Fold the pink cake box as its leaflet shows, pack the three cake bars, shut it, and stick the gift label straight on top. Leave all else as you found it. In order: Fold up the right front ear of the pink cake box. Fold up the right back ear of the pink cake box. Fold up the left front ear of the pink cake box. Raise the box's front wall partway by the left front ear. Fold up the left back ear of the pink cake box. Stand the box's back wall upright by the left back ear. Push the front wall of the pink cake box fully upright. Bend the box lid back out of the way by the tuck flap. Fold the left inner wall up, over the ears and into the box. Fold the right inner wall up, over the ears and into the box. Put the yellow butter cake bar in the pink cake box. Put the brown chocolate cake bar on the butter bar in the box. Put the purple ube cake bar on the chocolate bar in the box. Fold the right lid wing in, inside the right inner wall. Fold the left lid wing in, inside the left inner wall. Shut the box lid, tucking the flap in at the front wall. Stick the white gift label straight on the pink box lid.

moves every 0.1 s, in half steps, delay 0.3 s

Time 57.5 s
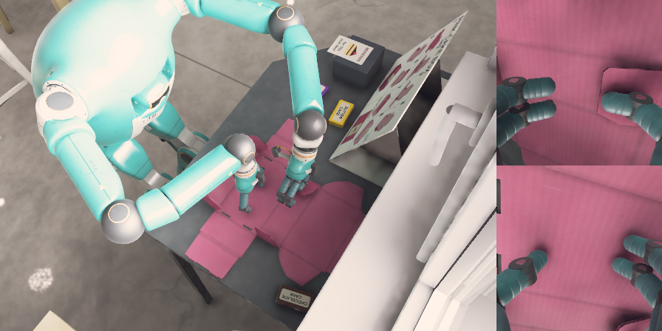C558 R470790400501600500529500596067t500460644i512549645m488540645e410725356 L499787397480593470552536578039t500528630i512472631m488472631e499724487

hold
Lt500501499
L504502500t500496500i500504500m500505500
L513486509507500492500t500495500i500505500
L523470520513500483500i500505500m500506500
L526470528520500477500i500505500m500506499
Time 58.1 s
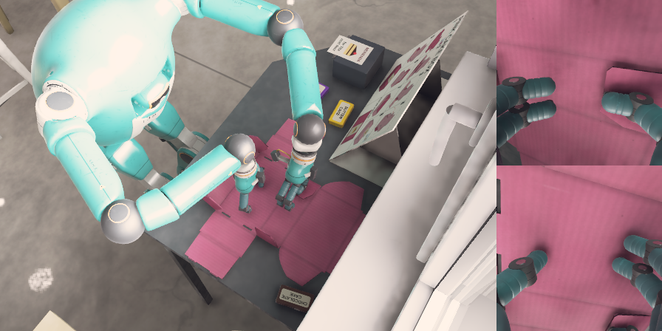C558 R470790400501600500529500596067t500460644i512549645m488540645e410725356 L498789396480593469551537578039t500528629i512472631m488472631e498725487

L528482532522498476500t500499500i500505500m500506499e498456496
L533490535524498480500t500498500i500505500m500505500e495462490
L537496537525500486500t500497500i500505500m500505500
L537502535523500494500t500497500i500505500m500505500
